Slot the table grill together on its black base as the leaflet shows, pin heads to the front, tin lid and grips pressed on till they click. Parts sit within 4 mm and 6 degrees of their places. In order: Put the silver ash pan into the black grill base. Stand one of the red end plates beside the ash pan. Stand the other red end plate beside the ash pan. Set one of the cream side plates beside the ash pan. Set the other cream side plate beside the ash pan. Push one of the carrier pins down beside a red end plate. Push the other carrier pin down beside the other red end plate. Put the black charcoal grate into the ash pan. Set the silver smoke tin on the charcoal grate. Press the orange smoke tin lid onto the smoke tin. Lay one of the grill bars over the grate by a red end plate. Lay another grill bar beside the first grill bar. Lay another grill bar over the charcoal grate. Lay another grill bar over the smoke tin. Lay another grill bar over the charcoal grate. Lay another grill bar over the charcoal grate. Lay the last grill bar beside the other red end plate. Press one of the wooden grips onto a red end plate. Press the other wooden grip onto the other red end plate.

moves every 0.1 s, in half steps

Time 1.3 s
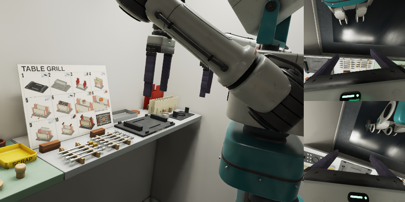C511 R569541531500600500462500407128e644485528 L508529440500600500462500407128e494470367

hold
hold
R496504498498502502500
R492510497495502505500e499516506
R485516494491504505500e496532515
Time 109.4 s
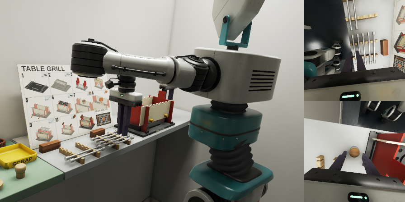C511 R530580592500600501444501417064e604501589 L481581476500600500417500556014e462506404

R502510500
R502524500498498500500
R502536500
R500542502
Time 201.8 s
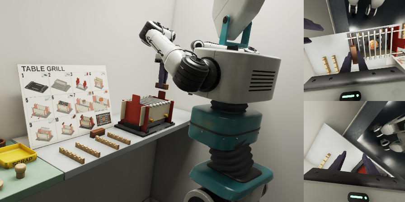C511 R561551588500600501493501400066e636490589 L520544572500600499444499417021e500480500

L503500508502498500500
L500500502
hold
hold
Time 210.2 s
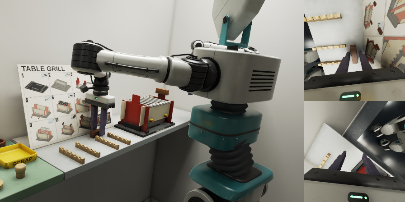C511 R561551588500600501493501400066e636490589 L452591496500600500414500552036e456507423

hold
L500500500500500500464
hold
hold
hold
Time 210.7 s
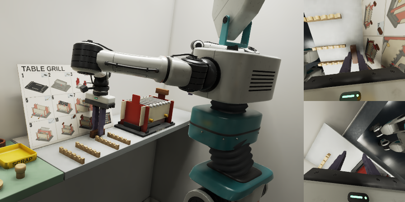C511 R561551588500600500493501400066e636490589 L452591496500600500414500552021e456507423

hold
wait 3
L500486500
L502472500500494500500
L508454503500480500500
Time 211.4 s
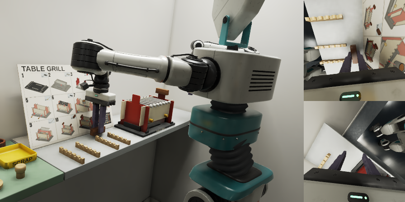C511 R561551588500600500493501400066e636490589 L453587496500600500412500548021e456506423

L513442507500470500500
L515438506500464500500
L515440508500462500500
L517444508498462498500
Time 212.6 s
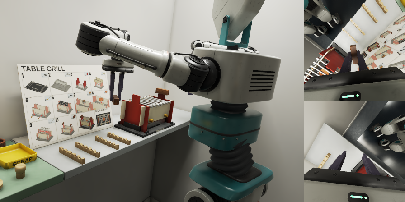C511 R561551588500600501493501400066e636490589 L468553506500600500406500465021e457492431

L535460528500462500500
L536466532500462500500
L538470534500462500500e511466539
L540476536500460500500
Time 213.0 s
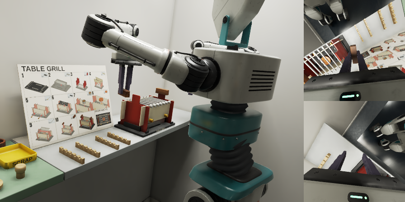C511 R561551588500600501493501400066e636490589 L476546513499600500420499440021e459486439

L540482536502460500500
L543488539502462498500
L543490541500464498500
L538494536500474500500
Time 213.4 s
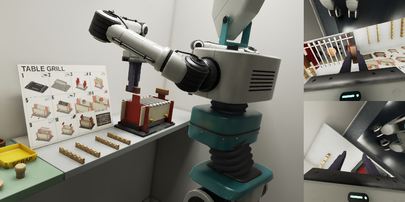C511 R561551588500600501493501400066e636490589 L485543521500600499440499420021e462482449

L529496527502484500500
L516498514502492500500
L507500505
hold
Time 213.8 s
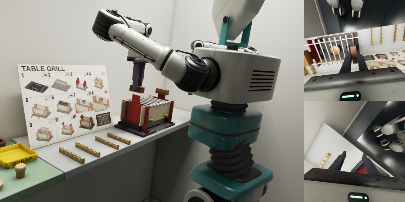C511 R561551588500600501493501400066e636490589 L488543524500600500444500417021e463480453

L500500502500500500500
hold
L500500500
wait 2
L500508500
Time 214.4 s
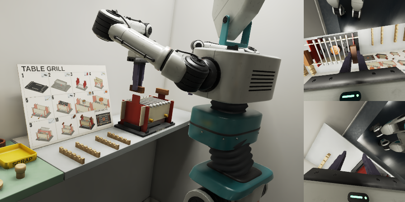C511 R561551588500600500493501400066e636490589 L488543524500600500444500417021e463480454

L500516500
L500518500
L500516500
L500516498
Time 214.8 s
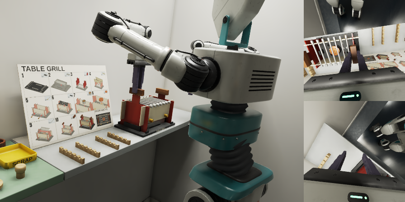C511 R561551588500600500493501400066e636490589 L488547524500600500444500417021e463482454

L500516498
L500516500
L500516500e500500502
hold
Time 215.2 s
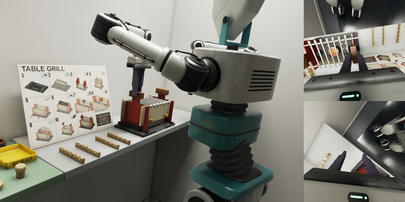C511 R561551588500600500493501400066e636489589 L488550524500600500444500417021e462483454

L500502500
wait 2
L500504500
L500510500
L500516500
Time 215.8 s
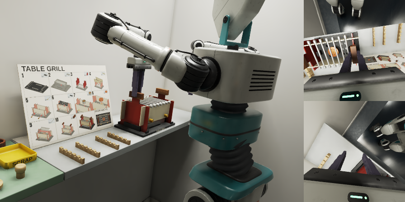C511 R561551588500600501493501400066e636489589 L488550524500600500444500417021e462483454

L500520500
L498526500
L498530500
hold
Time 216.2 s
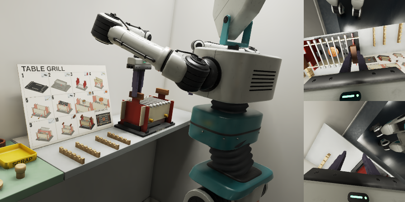C511 R562551588500600501493501400066e636489589 L489551524499600501444500417021e462483454

hold
L498530498
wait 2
L498520498
L498512498
L500502498
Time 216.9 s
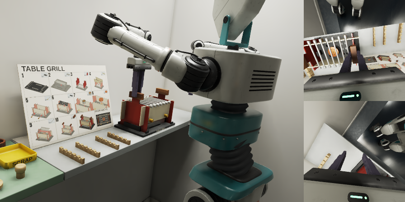C511 R562551588500600501493501400066e636490589 L488551524500600501444500417021e462483454

L500494500
L500492500
hold
hold
L500492500498500500511
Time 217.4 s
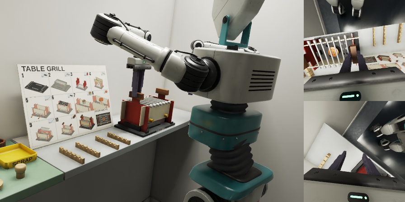C511 R561551588500600500493500400066e636489589 L488551524500600501444500417021e462483454

hold
hold
hold
hold
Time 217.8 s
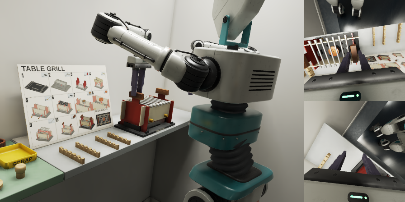C511 R561551588500600501493501400066e636489589 L488549524499600501444500417032e462483454

hold
L500496498
L500480498
L498462498
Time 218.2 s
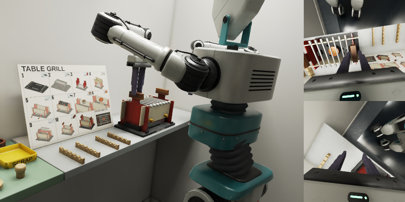C511 R561551588500600500493501400066e636489589 L488548524500600500444500417032e462482454

L494450497
L483436492500500500528e509474487
L469422490e510470483
L467428490e508476485
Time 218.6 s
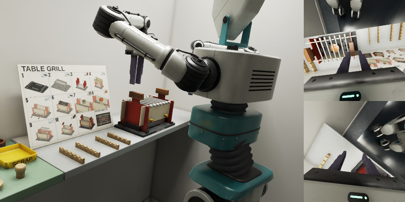C511 R561551588500600500493500400066e636490589 L484534523500600500444500417033e464477451

L475450493
L484472498
L494488499
hold
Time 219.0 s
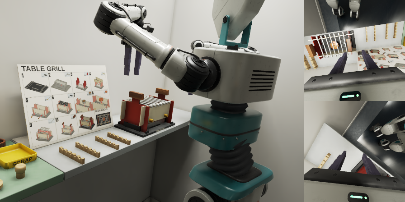C511 R561551588500600500493501400066e636490589 L481526522500600500444500417060e465475450

L500500500
hold
hold
hold
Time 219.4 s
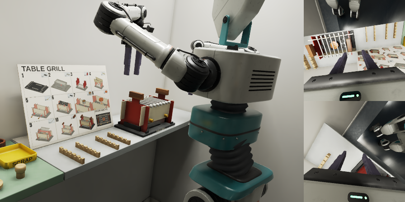C511 R561551588500600501493501400066e636489589 L481526522500600500444500417060e465475450

hold
hold
hold
hold
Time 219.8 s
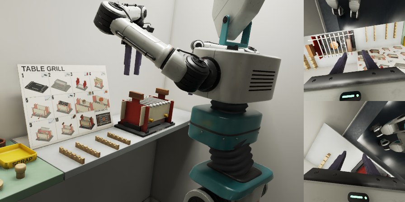C511 R561551588500600500493501400066e636490589 L481526522500600500444500417060e465475450

done
